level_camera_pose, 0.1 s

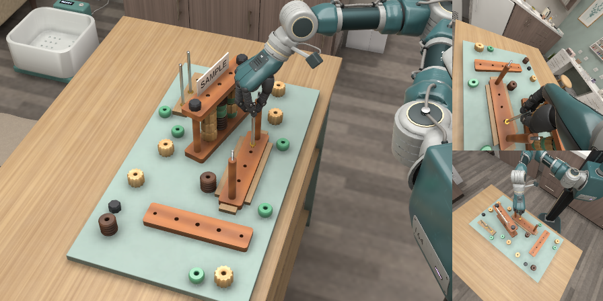R 62 890 986, 0 100 1, -90 0 -43, 0, tips 15 38 125, 24 52 126, 6 52 125, -10 41 61, -21 40 55. Base. Camera 1064, 0 72 69, 100 0 0
R516722497500600501410500457000t500500500i500500500m500500500r500500500l500500500 B500500500

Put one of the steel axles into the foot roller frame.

R515722497t500504499i499498499m500499499
